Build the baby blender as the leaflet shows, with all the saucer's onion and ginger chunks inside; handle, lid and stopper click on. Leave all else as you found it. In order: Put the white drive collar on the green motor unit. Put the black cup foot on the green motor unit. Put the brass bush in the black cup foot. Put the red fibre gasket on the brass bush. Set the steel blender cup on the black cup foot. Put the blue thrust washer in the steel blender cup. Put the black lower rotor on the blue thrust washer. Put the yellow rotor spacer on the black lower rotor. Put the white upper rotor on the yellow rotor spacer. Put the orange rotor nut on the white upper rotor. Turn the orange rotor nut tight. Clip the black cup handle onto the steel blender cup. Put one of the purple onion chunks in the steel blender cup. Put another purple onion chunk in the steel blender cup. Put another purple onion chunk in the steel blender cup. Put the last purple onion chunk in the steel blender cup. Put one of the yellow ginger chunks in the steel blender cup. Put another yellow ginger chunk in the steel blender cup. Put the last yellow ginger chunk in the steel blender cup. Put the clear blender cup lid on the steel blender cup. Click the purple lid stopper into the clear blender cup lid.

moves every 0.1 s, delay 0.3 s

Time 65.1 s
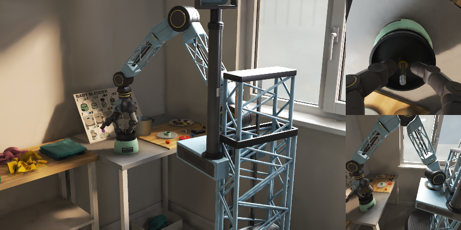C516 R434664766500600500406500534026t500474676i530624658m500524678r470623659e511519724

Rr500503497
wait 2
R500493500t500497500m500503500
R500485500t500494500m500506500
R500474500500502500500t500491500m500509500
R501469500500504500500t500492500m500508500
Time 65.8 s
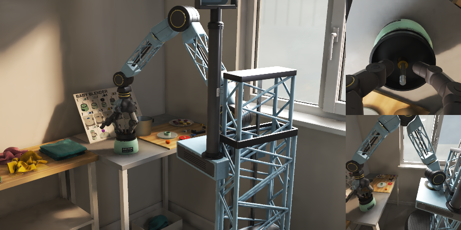C516 R434663766500600500406500534030t500472676i530624657m500526678r470622659e511519723

R505473502500505500500
R513482506500504500500
R526494514500505499500
R539502521500507499500
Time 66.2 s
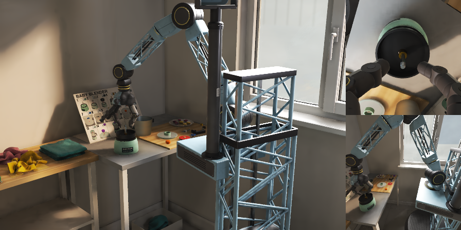C516 R435651766500600500408499540048t500464676i530624657m500535679r470622659e517515720

R549510526499512500500
R554514528499516500500
R556517528500516500500
R555518528501515500500
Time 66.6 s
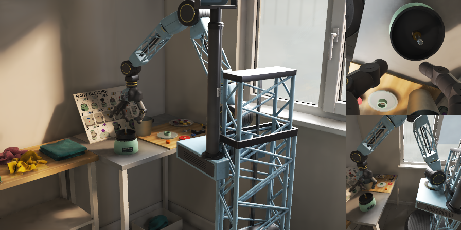C516 R450652774500600500413500549049t500463676i530624657m500535679r470622659e524512720

R555519528500514500500
R554520528500513499500
R555521528500515499500
R554521528501516500500
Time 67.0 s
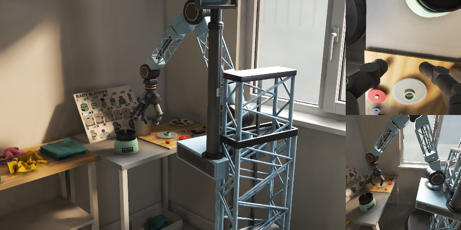C516 R476661788499600500428500569049t500463676i530624657m500535679r470622659e530511724

R554523528501516500500
R552524527500515499500
R546524524500511499500
R538522520
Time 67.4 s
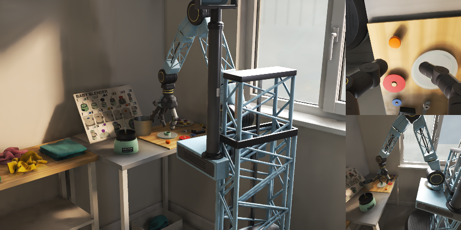C516 R496669798499600500443499582049t500463676i530624657m500535679r470622659e534513731

R525518512501502500500
R513513506501502500500
R504507502
hold
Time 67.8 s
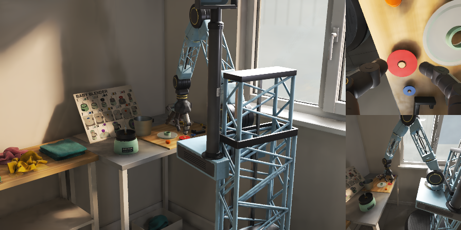C516 R513679807499600500453500588049t500463676i530624657m500535679r470622659e536517741

hold
hold
R501505501
R501510502
R501511502
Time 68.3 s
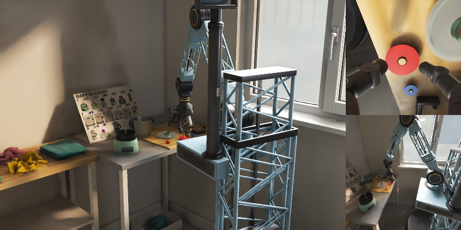C516 R513680807500600500453499589049t500463676i530624657m500535679r470622659e536517743

R500508502
R500504501500500500500
R500502500
hold
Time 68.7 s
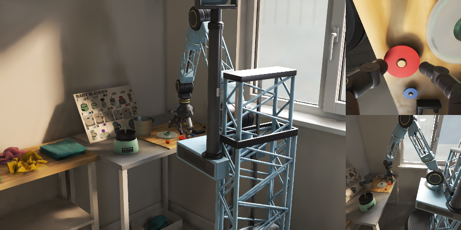C516 R514684808500600500453500589049t500463676i530624657m500535679r470622659e535519746

Rt500503500m500497500r500502498
Rt500506500m500494500
Rm500499500
Rt500506500
Rt500501499m500498499
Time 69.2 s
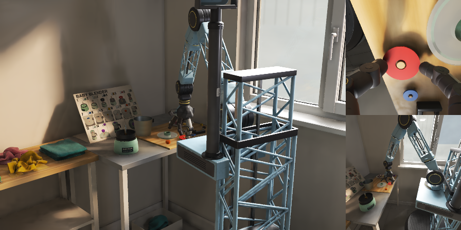C516 R514685808500600500453500588048t500464676i530624657m500535679r470622660e534520746

Rt500504499i500498502m500492498r500502498
Rt500506498i500493506m500488497r500498502
Rr500494505
Ri500492506m500491498r500492506
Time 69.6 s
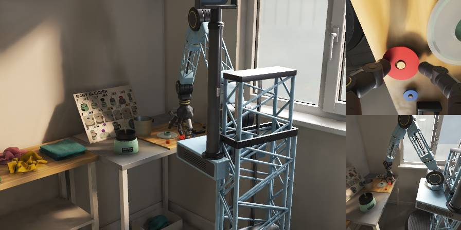C516 R514685808500600500453500588043t500468676i530624657m500534678r470621660e534520746

Ri500492506m500493499r500491506
Ri500492506r500493505
Ri500492505r500492505
Ri500492505r500492505
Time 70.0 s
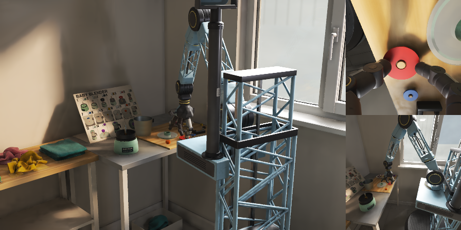C516 R514684808500600500453500588036t500469676i530615665m500529677r470612667e534520746

R500500500i500492505r500494504
R500496500i500492505r500495503
R500489500
R500480500r500499500
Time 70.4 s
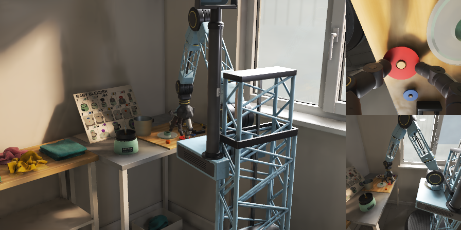C516 R514684808500600500453500588036t500469676i530607670m500529678r470605672e534519746

R499474499r500499500
R491473495
R480474490r500497501
R466474483r500496502
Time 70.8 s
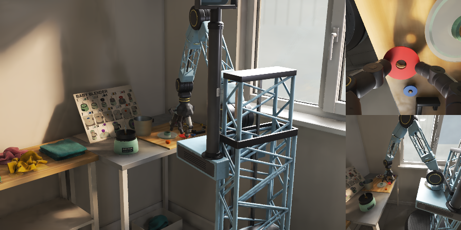C516 R514679808500600500453500589036t500469676i530600674m500529678r470601674e537516741

R456474477
R449475474r500496502
R447477473
R447478473499499500500
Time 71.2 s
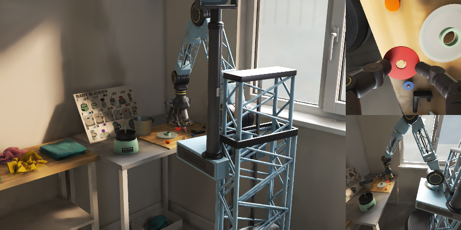C516 R503667803500600501453499589036t500469676i530600675m500529678r470598675e536512730

R447479473
R447480472
R446480472
R446481472e484501486
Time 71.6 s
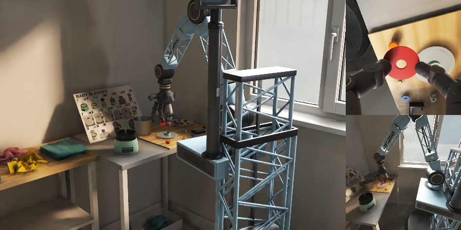C516 R481657791500600500453500588036t500469676i530600675m500529678r470595676e532510722

R446483472
R445485471
R447488473500499500500
R453495476
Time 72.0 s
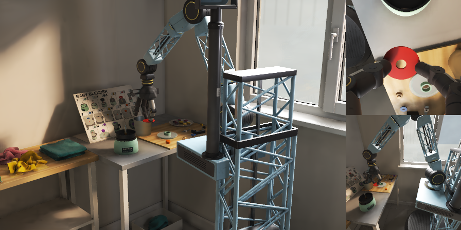C516 R458649779501600500453500588036t500469676i530600675m500529678r470595676e525510716

R461501480
R476507487
R490509495
R498507499
